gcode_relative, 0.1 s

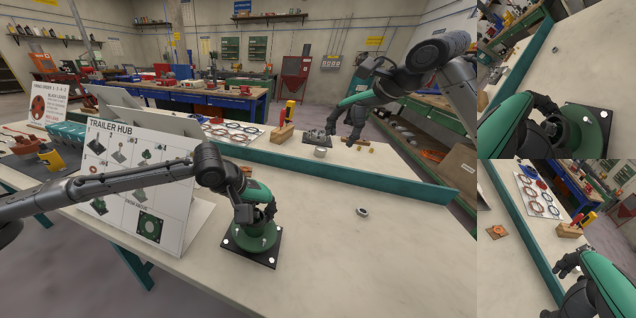R 519 -360 250, 0 1 -100, 100 2 0, 59, tips 15 10 124, 24 84 126, 7 84 125, -10 40 66, -21 39 59. L 404 -101 79, 2 1 -100, -29 96 0, 49, tips 15 -14 124, 24 -78 125, 6 -79 126, -10 -42 56, -22 -41 51. Base. Camera 151 -14 430, 83 -13 -53, -14 -99 2

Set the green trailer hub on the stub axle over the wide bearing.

T1 G91 G1 X0.0 Y0.0 Z0.0 A0.0 B0.0 C0.0 S59.3
T1 M100 (index) -0.5 1.1 0.9
T1 M100 (middle) -0.5 -1.8 -0.7
T2 G91 G1 X0.0 Y0.0 Z0.0 A0.0 B0.0 C0.0 S34.8
